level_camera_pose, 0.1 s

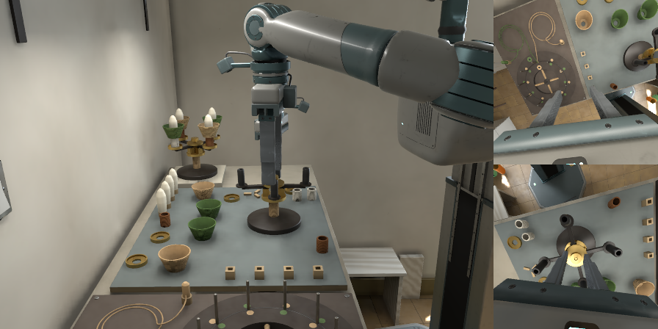R 59 407 1116, 0 100 0, -41 0 -91, 39. L 39 270 773, 0 100 0, 20 0 98, 70. Base. Camera 564, -1 31 95, 100 3 0
R515602529500600500459500409039 L510568443500600500520500598070 B500500500

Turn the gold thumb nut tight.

R515602529500600501524500403039
